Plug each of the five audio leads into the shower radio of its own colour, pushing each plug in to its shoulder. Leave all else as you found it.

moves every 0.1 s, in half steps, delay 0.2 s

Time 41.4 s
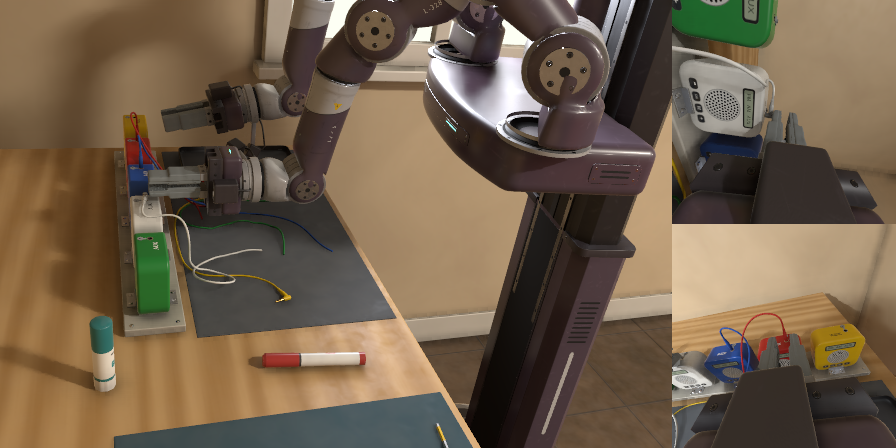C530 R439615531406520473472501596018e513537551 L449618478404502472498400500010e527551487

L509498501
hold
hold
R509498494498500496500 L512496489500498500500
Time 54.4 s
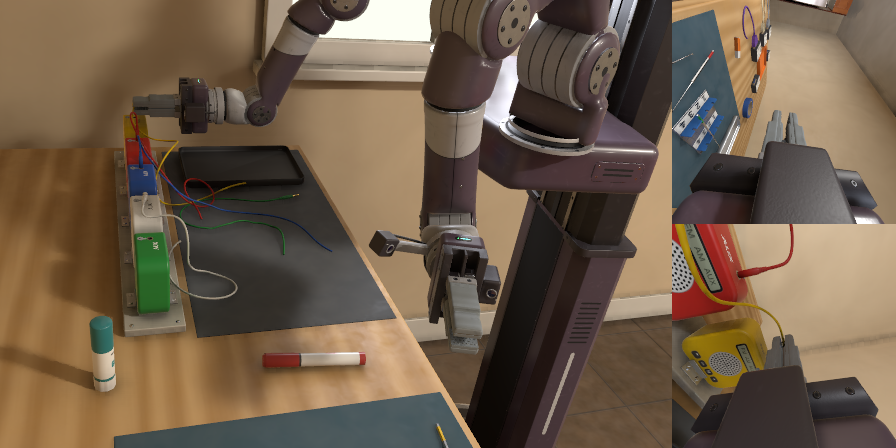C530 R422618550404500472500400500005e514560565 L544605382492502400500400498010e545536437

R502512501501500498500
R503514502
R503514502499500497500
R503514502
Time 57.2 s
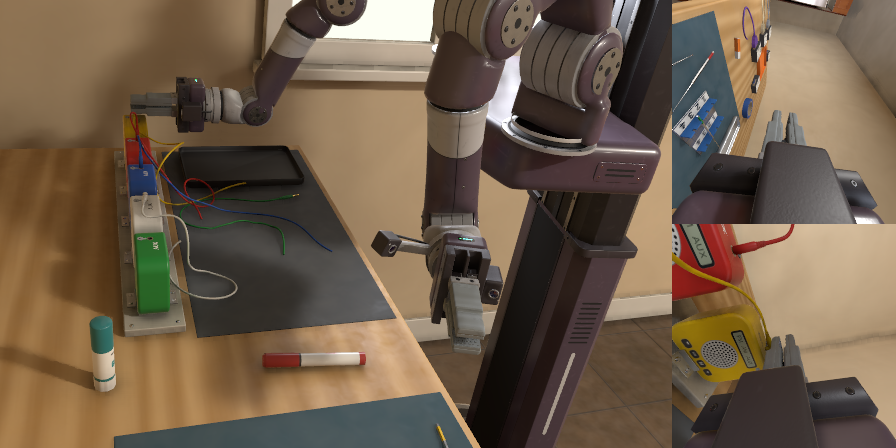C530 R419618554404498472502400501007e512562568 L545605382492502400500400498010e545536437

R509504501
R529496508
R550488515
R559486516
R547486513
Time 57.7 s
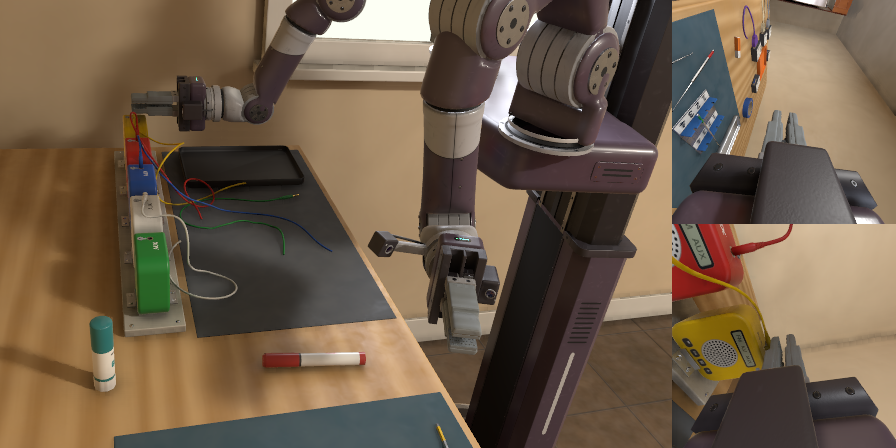C530 R422617555404500472499400500010e515557569 L544605382492502400499400498010e545536437

R526494508
hold
hold
hold
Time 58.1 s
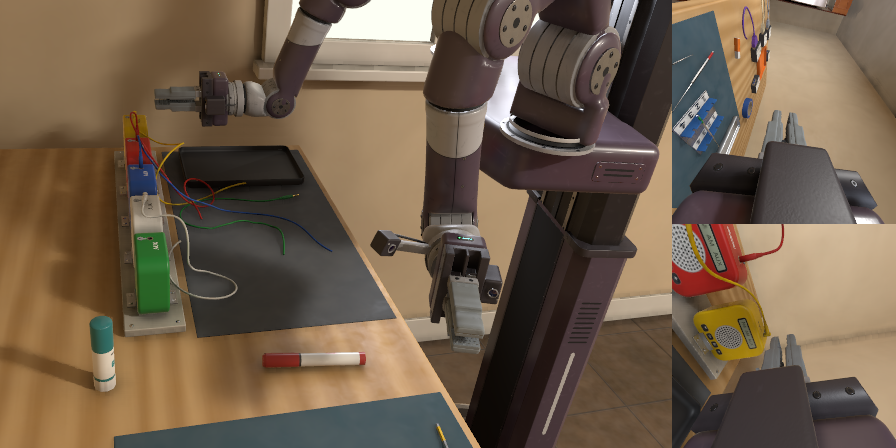C530 R430615557404501472499400500010e517554570 L545605382492502400500400498010e545536437

R507498500498500496508
R513498499494502491500
R519500494490504483500
R524504490487506477500
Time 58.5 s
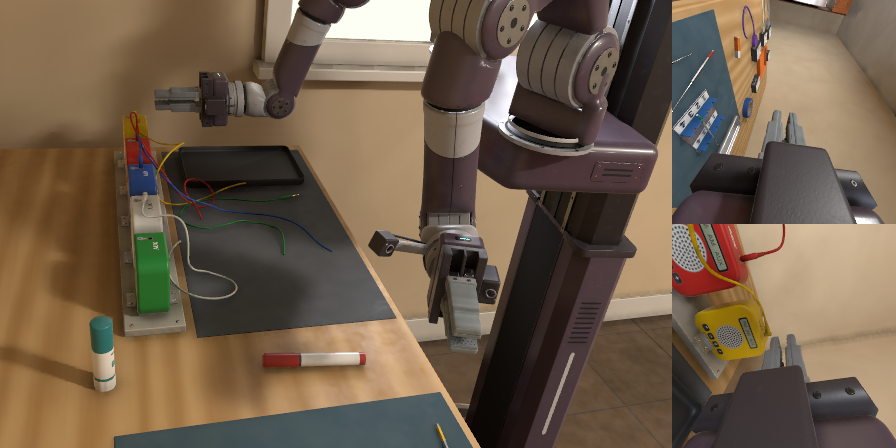C530 R430615557404502472497400501018e518552570 L544605382492502400500400498010e545536437

R528506488486506471500
R531506487484508467500
R533506487482508466500
R535506488482510466500
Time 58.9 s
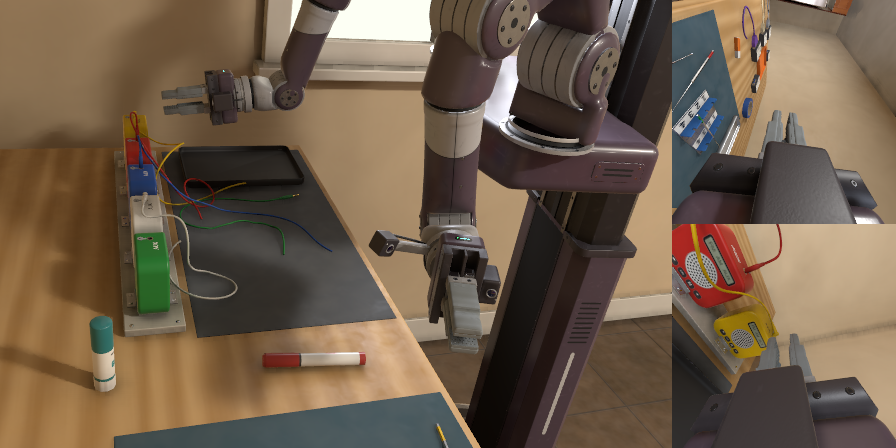C530 R435617555405517475479403512018e520543567 L544605382492502400500400498010e545536437

R535506488483512464500
R536506486486512464500
R536504486488512465500
R539506485488512465500
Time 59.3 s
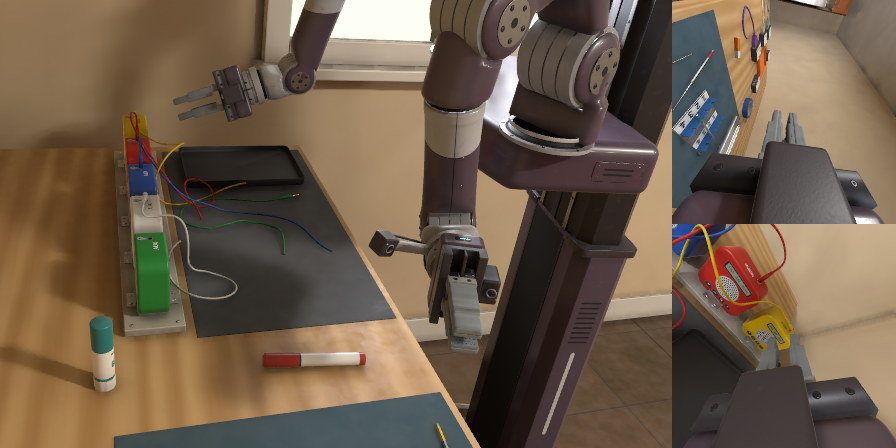C530 R442618552410538479458413526018e524532563 L544605382492502400500400498010e545536437

R539506485486514464500
R538504487488516465500
R539504485490516464500
R542504485490516464500
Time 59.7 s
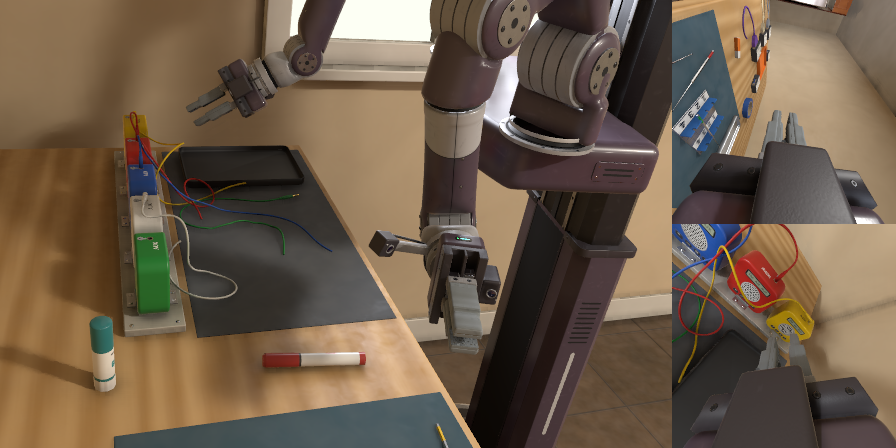C530 R450619549420557483441429539018e527523560 L544605382492502400500400498010e545536437

R542506485492516463500
R543510486493516464500
R545514484495516465500
R546516483496516463500
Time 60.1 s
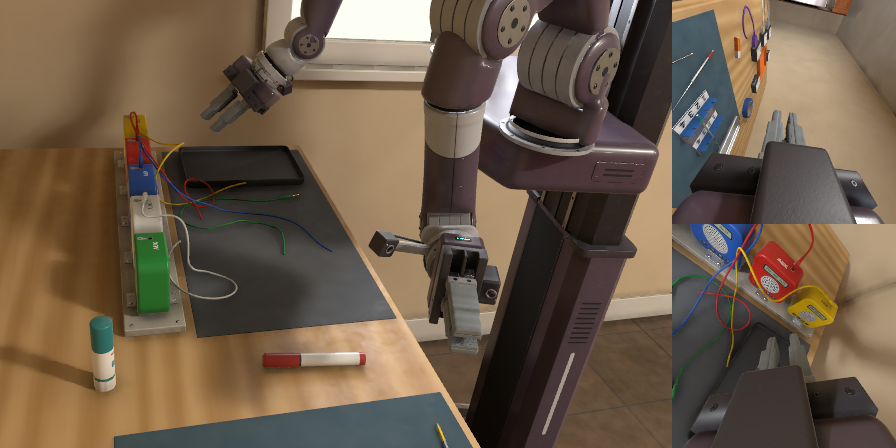C530 R459621546435575487431449550018e529516557 L544605382492502400500400498010e545536437

R547518484496516463500
R550522483496516463500
R548522482498516464500
R548520482499518463500
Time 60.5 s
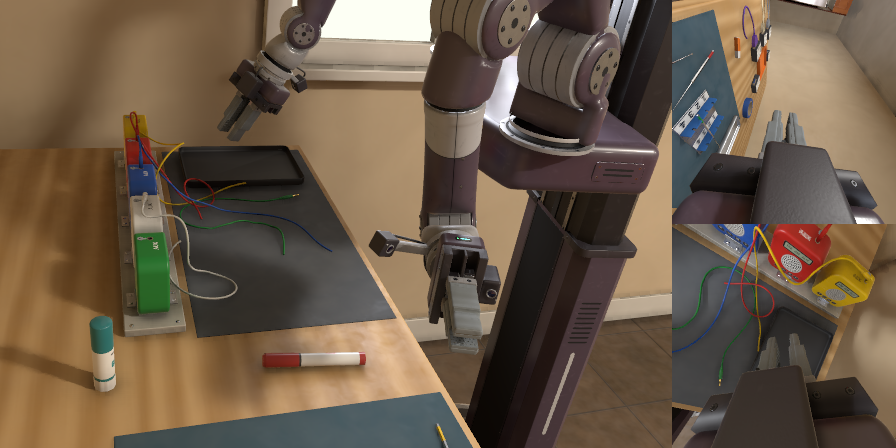C530 R468625542455589491427469560018e528514554 L544605382492502400500400498010e545536437

R551520482502518462500
R551520482503516463500
R551520482505516465500
R550518483506518466500
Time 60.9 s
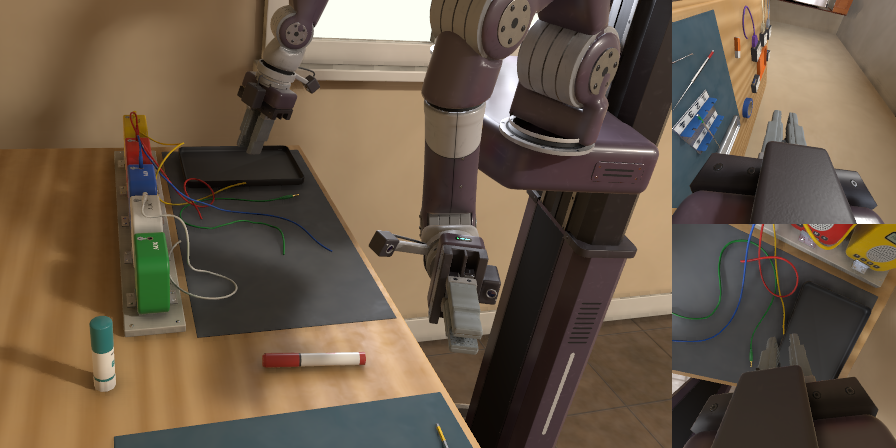C530 R478630538479598495429488570018e525515550 L544605382492502400500400498010e545536437

R549520485509518465500
R548522487510516468500
R538526490511514473500
R528528495512512482500
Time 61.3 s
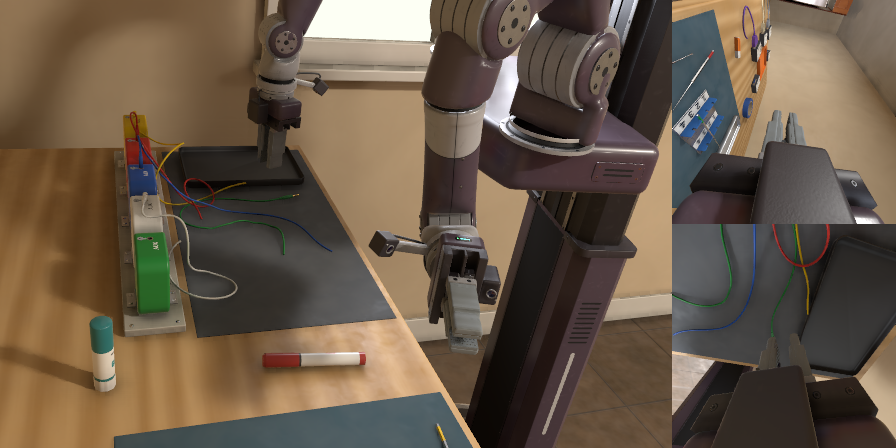C530 R489634535504600502438501578018e521519545 L544605382492502400500400498010e545536437

R516524499510508492500
R507516500507504500500
R503508502503502502500
R502504501
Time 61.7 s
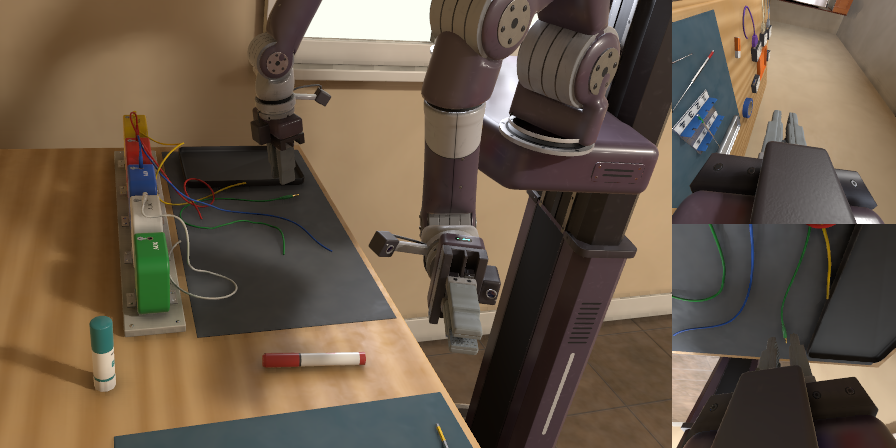C530 R493640533515598509444501583018e518524541 L544605382492502400500400498010e545536437

hold
hold
hold
R503510502500502500500
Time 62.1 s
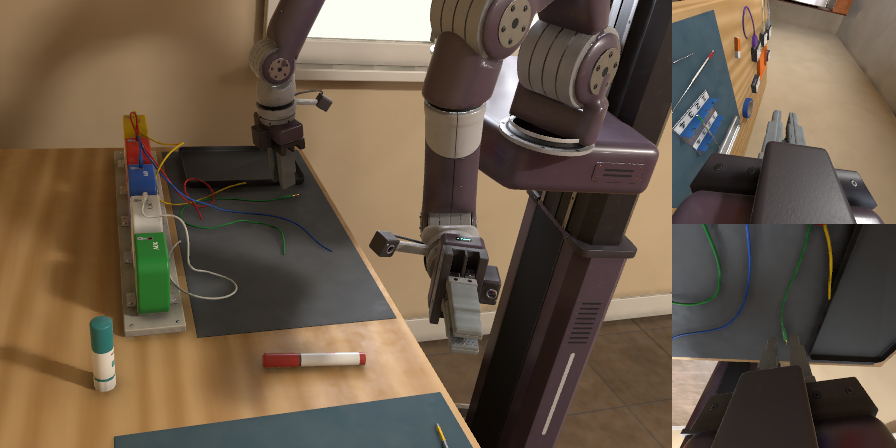C530 R494641533515598510444500583018e518525541 L544605382492502400500400498010e545536437

R505522503
R505532506500502500500e480520494 Le502500501
R505534506
R507526505
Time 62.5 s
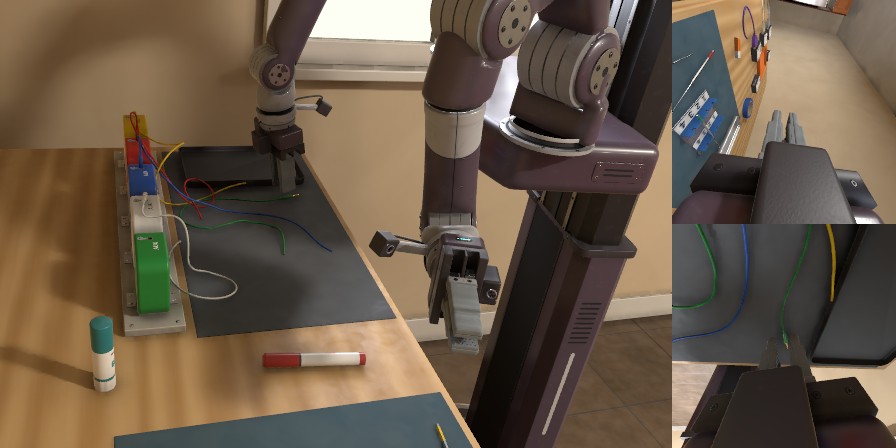C530 R494645534515598510445500584018e516527540 L545605382492502400500400498010e545536437

R505516503
hold
hold
R502500501
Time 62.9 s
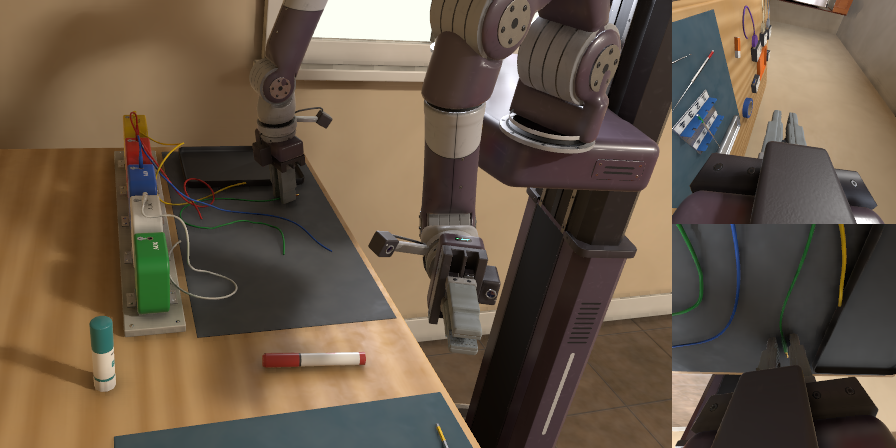C530 R495649534515598510446500584018e514530540 L544605382492502400500400498010e545536437

hold
R502500501500500500482
hold
hold
hold
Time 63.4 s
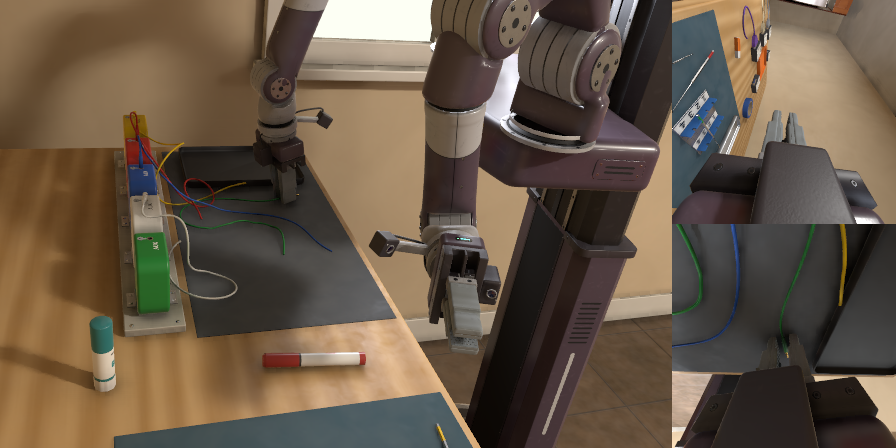C530 R495649534515598510446500584005e514530540 L545605382492502400500400498010e545536437

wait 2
R500492500498500499500
R498482499
R496466495496502499500
R495454487492502502500
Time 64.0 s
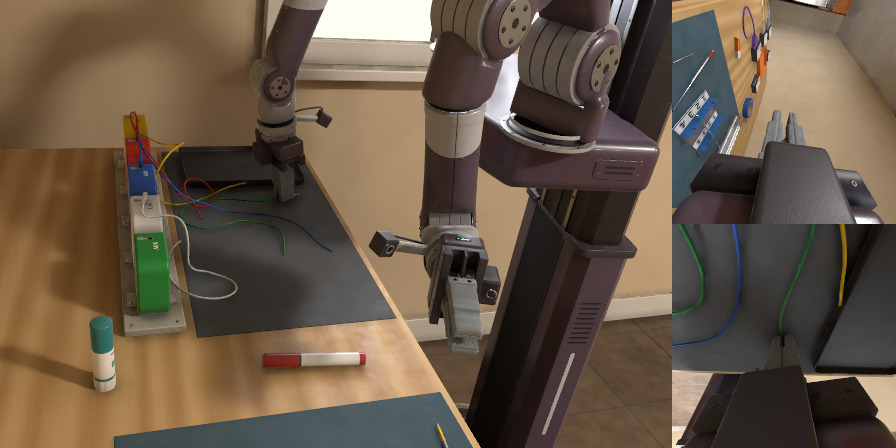C530 R494648534515598510446500584005e514529540 L544605382492502400500400498010e545536437

R488448475490498508500
R483448462490494518500e537462499
R477450448489492527500
R474454439486492531500
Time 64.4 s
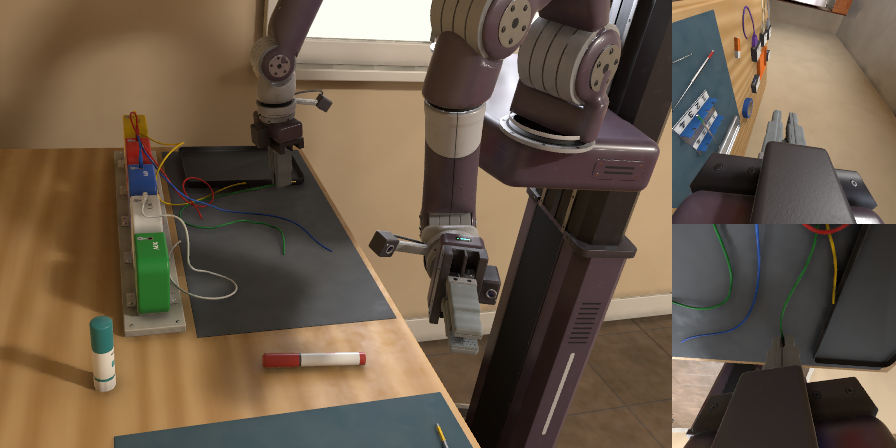C530 R492637528509600504444502583005e520521540 L544605382492502400500400498010e545536437

R473454433483492532500
R474454431481492531500
R473454430480492533500
R474452429479492531500
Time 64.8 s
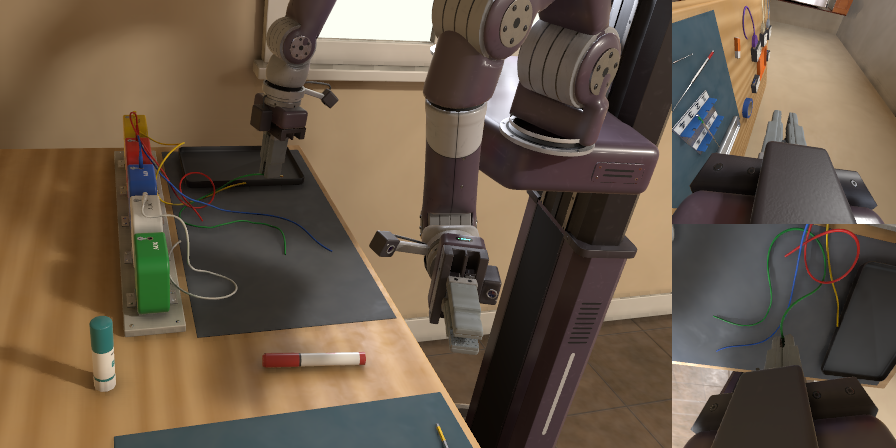C530 R486628515486599493440497580005e528514538 L544605382492502400500400498010e545536437

R475452430479492531500
R474452431477494533500
R474458429477496533500
R476466428479498531500
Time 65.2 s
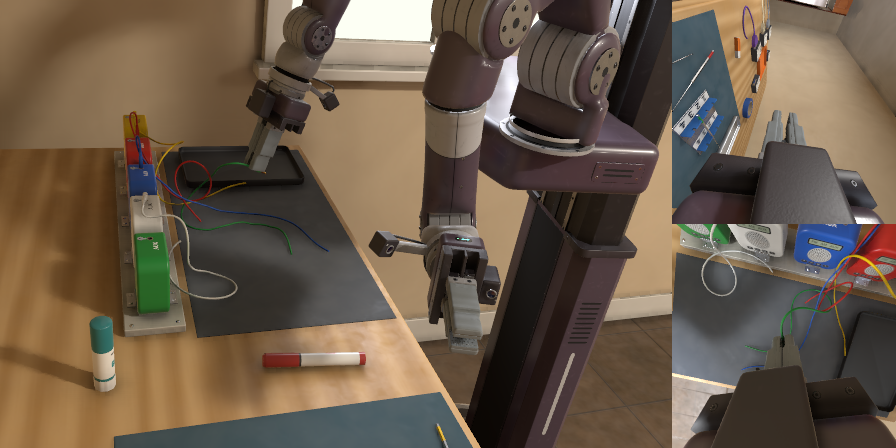C530 R480618500465591477437495577005e535511537 L544605382492502400500400498010e545536437

R483478447485500526500e548556516
R487488467489500519500
R487492477493502514500
R488492475491502513500
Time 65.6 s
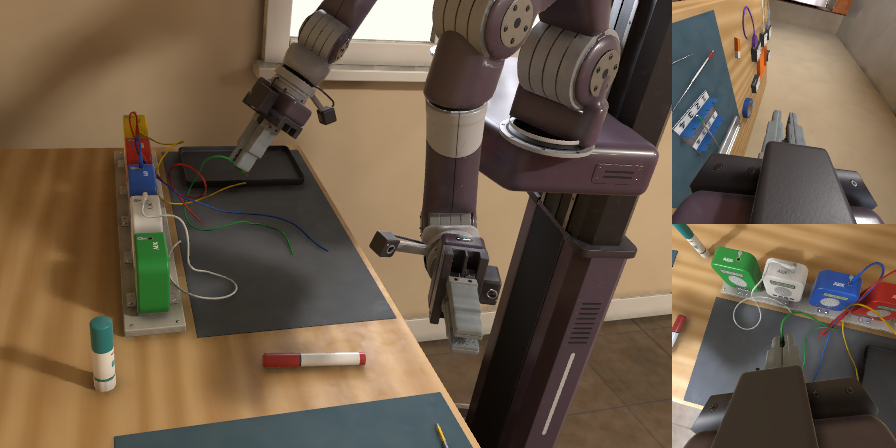C530 R476613487449580467437492577005e545522540 L545605382492502400500400498010e545536437

R491494474491500513500
R490496472490500515500e496510485
R488496465488502518500e492510480
R486494457485502519500e491518477
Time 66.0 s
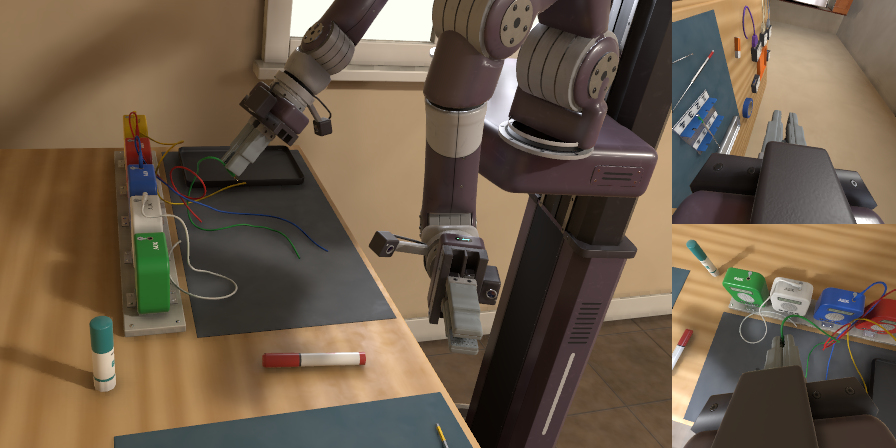C530 R474613482443574464438490578005e545524538 L544605382492502400500400498010e545536437

R486494454485500519500
R483492447483502522500e497536476
R480492438476504527500
R478492429474506531500e487548455
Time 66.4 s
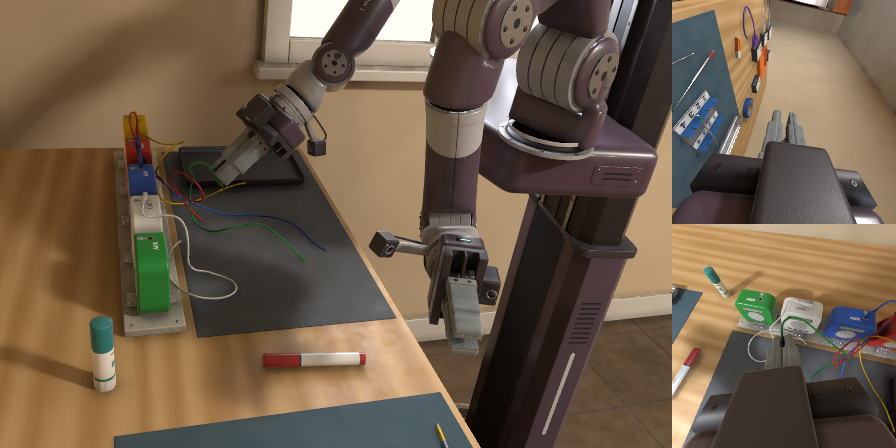C530 R470612472433561458441490580005e544529533 L545605382492502400500400498010e545536437

R477492431472506530500e485550448
R474494436474508528500
R467496446476510525500
R459496460478510521500
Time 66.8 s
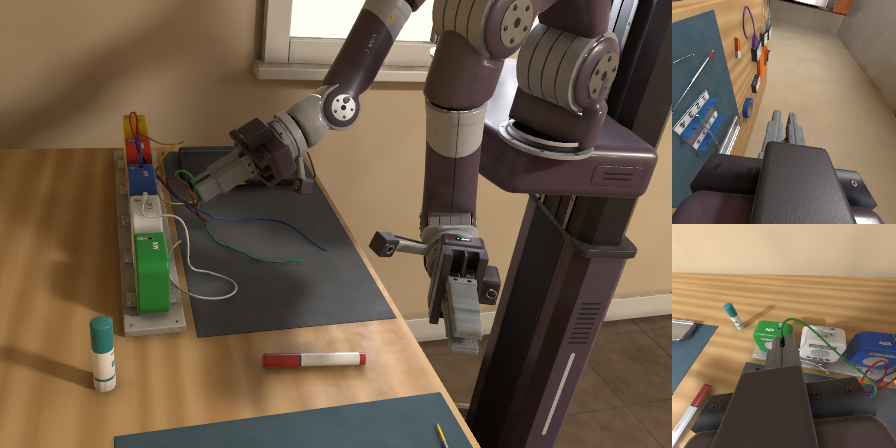C530 R464612457421538453447494584005e541540523 L544605382492502400500400498010e546536437

R454502471480510518500
R457508485485510514500
R466510494490510510500
R480508501494506505500
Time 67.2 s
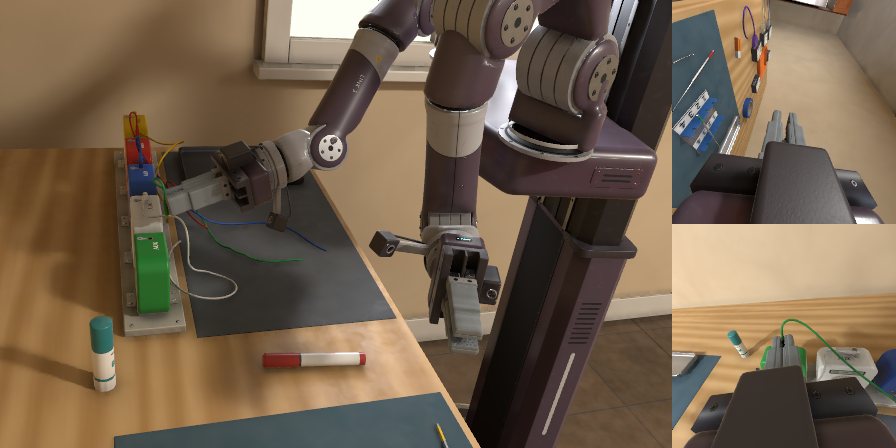C530 R455612449414522455453499588005e537554517 L544605382492502400500400498010e545536437

R492504504
hold
R501500503
hold
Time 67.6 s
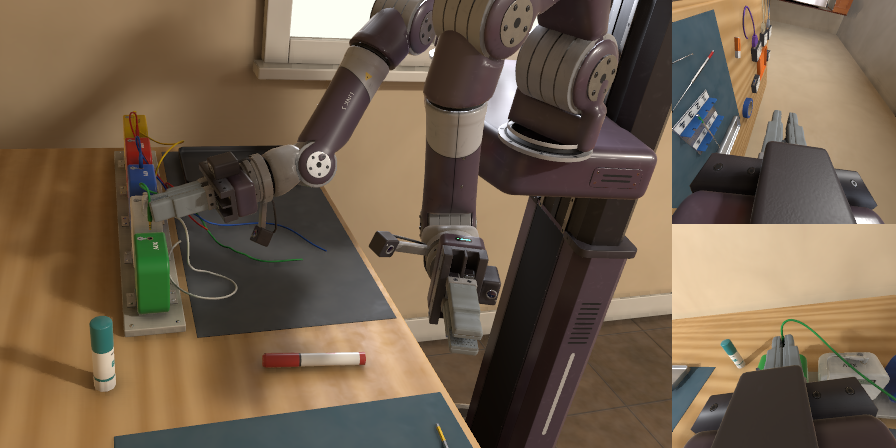C530 R452614449412518456455501590005e535558515 L545605382492502400500400498010e546536437

hold
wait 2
R502500504
R502504504
R502508501
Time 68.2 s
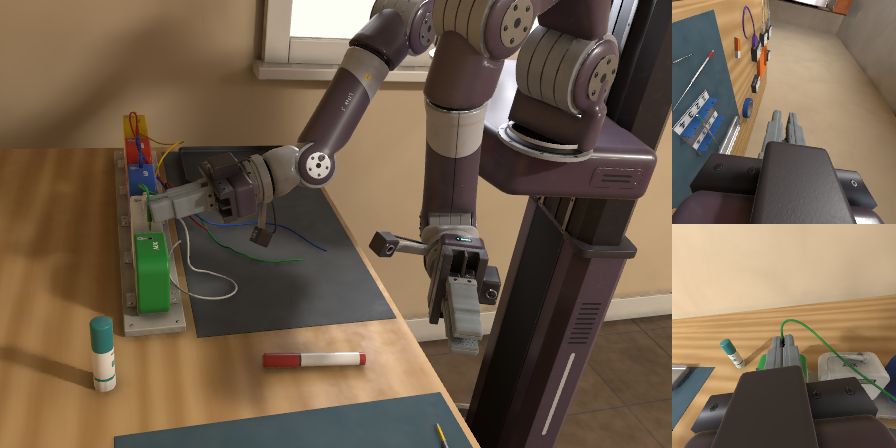C530 R452614449412518456456500590005e535558515 L545605382492502400500400498010e545536437

R502510501
R502512501
R503514502
R503512502
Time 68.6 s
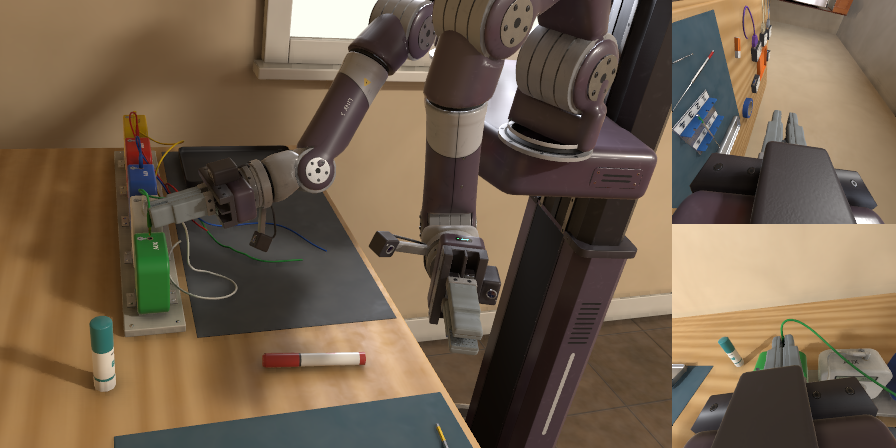C530 R452617449412518456456500590005e535560515 L544605382492502400500400498010e545536437

R502514504
R502518504501500498500
R502522504502500497500
R502520504
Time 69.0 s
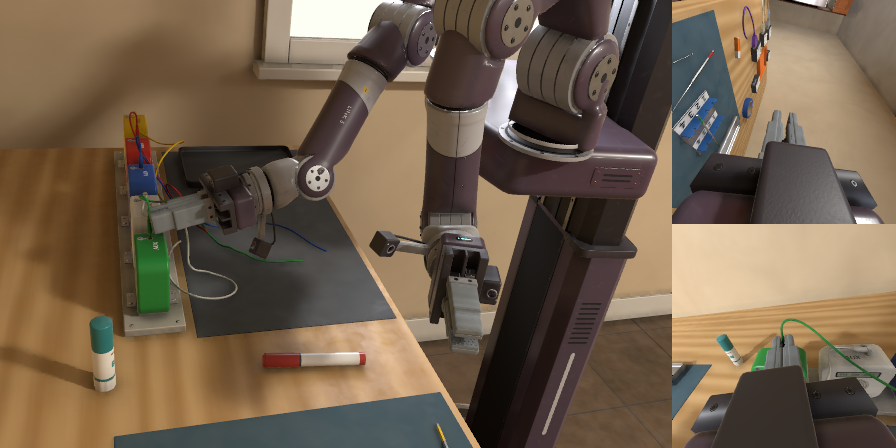C530 R452619449412517456456501590005e535563515 L545605382492502400500400498010e545536437

R502520504503500495500
R502520504
hold
hold
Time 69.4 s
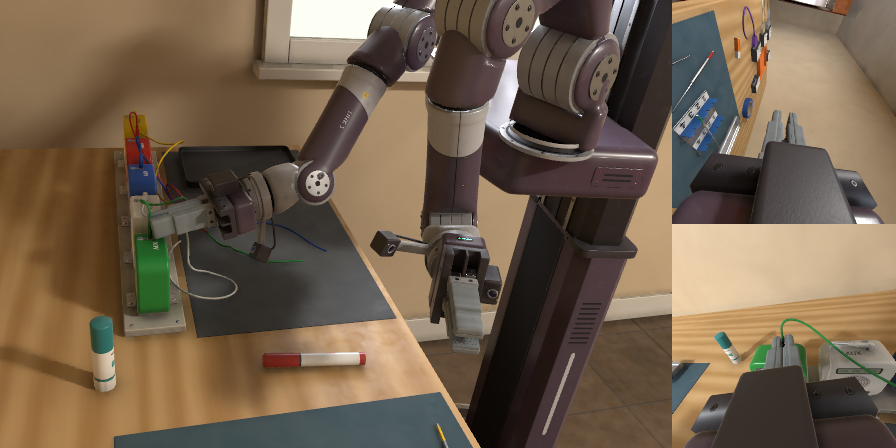C530 R452621449412518457456500590005e535564514 L545605382492502400500400498010e545536437

R502504504
R502496504
hold
hold
hold
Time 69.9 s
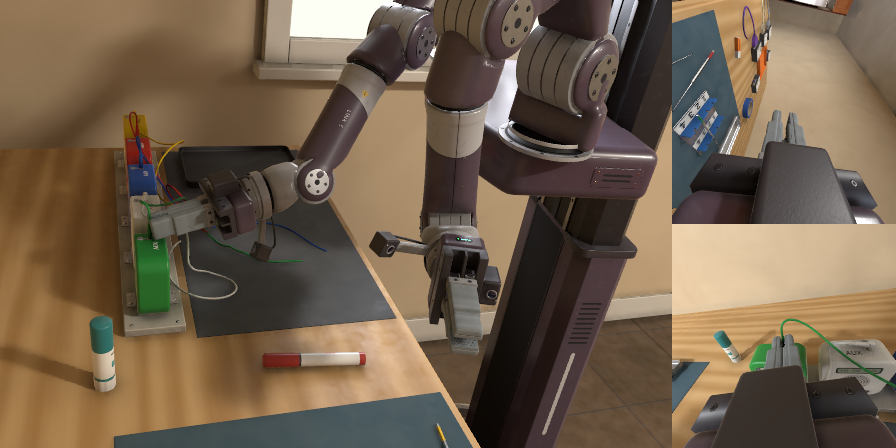C530 R452621449412520457456500590005e535562515 L544605382492502400500400498010e545536437

hold
R502494504500500500513
hold
hold
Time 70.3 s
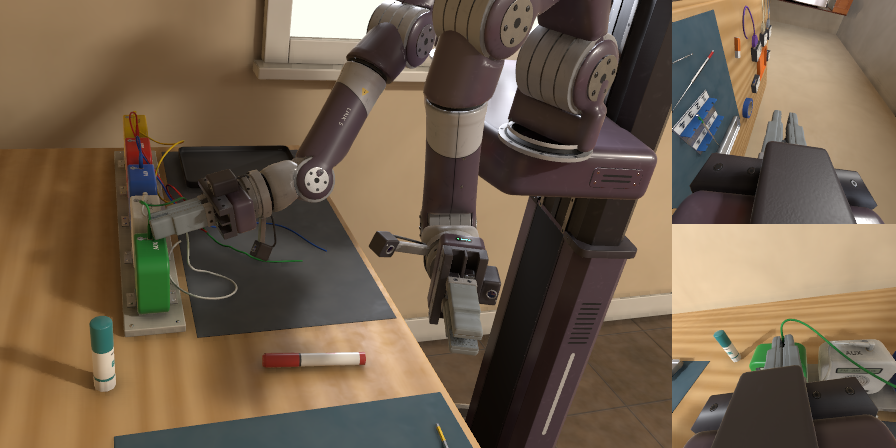C530 R452620449412520457456500590018e535562515 L544605382492502400500400498010e546536437

hold
R503500502
R508498506
R516494509
R530484516
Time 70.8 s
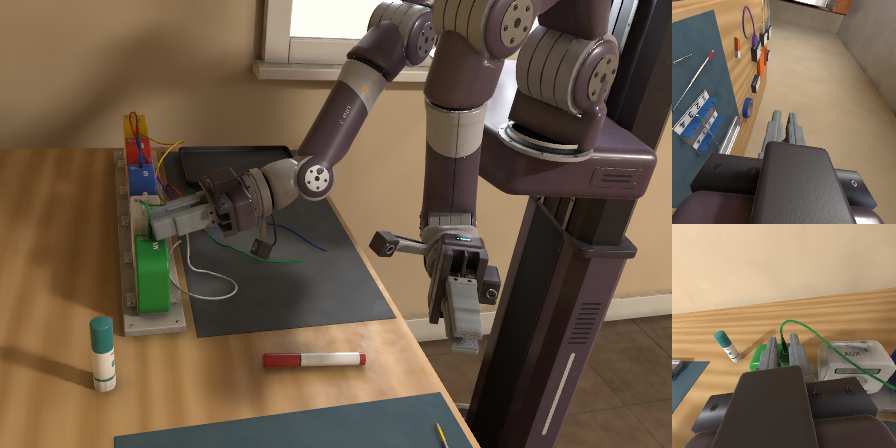C530 R453620449412520457456500590018e535562515 L544605382492502400500400498010e545536437

R545476523
R556466528
R559462531
R559462531
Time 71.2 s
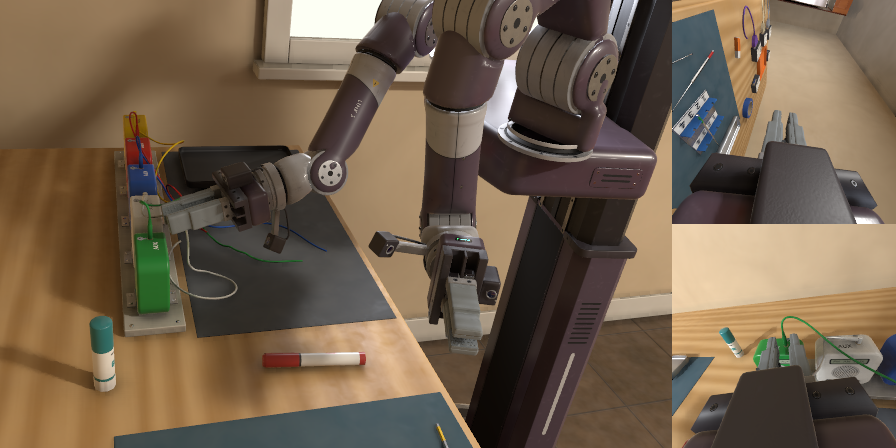C530 R460617453412520456456500590018e540554518 L544605382492502400500400498010e545536437

R557464530e532450517 Le502500501
R545470523
R530478516
R517490511
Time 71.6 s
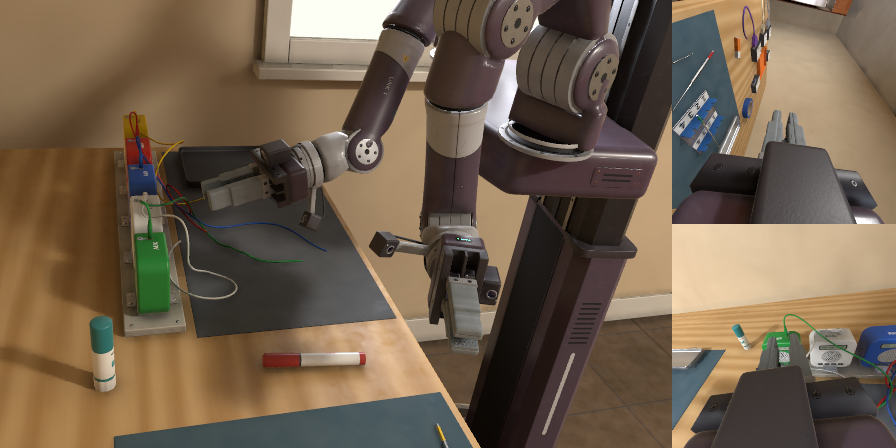C530 R472609458412520456455500590018e547544522 L544605382492502400500400498010e546536438

R507494505
hold
hold
hold
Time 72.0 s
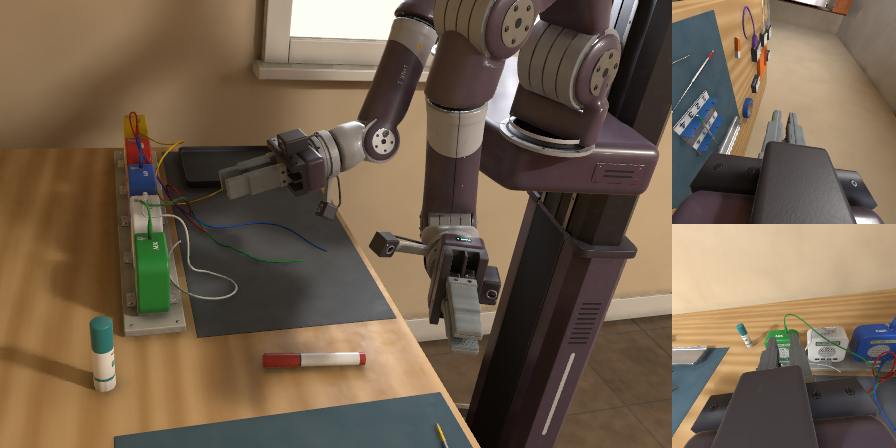C530 R475608460412520457456500590018e548543523 L545605382492502400500400498010e546536438

hold
hold
hold
hold
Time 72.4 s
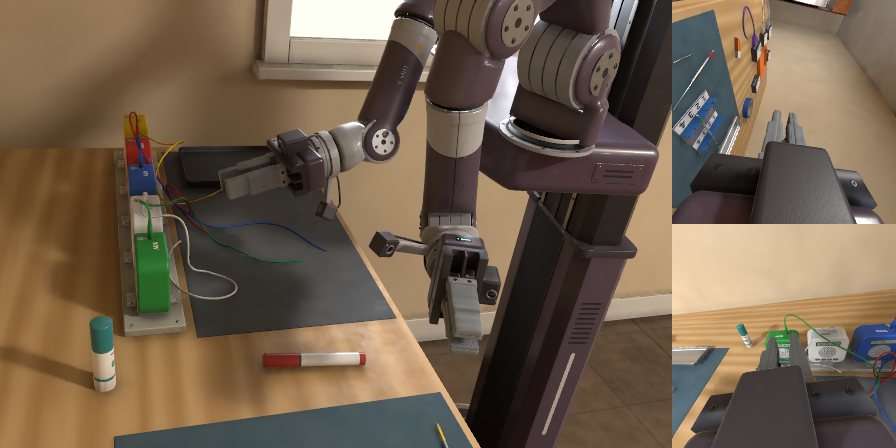C530 R475608460412520457456500590018e548543523 L545605382492502400500400498010e546536438

hold
hold
hold
hold
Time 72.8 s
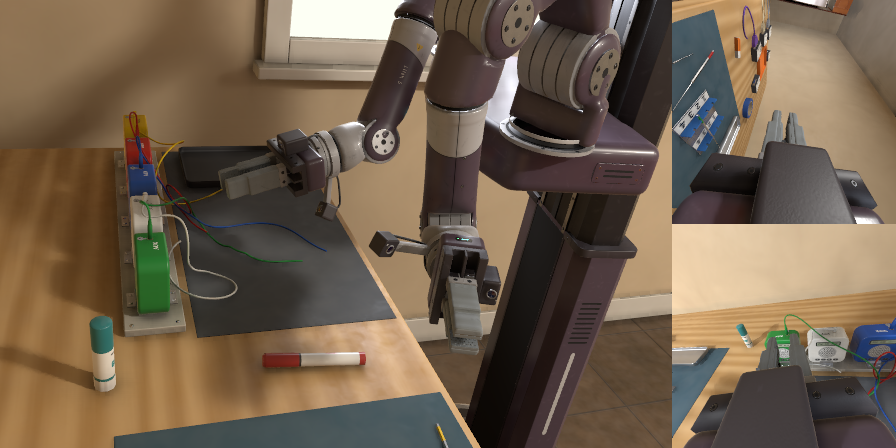C530 R475608460412520457456500590018e548543523 L545605382492502400500400498010e546536438

done
